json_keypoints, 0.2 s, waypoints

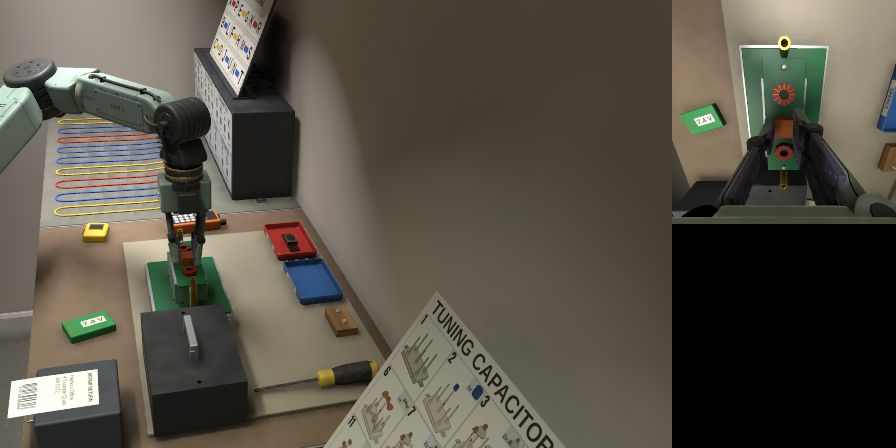R 609 34 118, 0 0 -100, 100 0 0, 21. Base. Camera 473 -1078 750, 31 84 -45, 95 -31 7
{"arm": {"points": [608.6, 33.7, 237.9, 588.4, 33.8, 117.9, 629.5, 33.9, 118.0]}, "base": [0.0, 0.0, 0.000]}

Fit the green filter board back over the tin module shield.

{"arm": {"points": [609.0, 33.7, 220.9, 598.9, 33.9, 100.9, 619.0, 33.9, 100.9]}, "base": [0.1, 0.0, 0.000]}
